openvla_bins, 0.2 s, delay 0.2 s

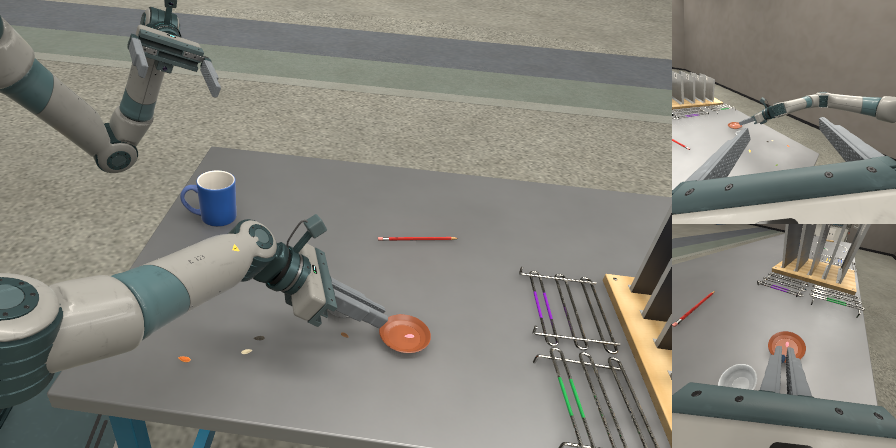R 68 151 908, 76 44 48, 16 59 -79, 9. L -293 -272 1033, 37 63 -68, -82 -13 -56, 128. Camera 703, 6 -81 -58

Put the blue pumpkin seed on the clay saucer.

128 128 128 128 128 128 19 128 128 128 128 128 128 255
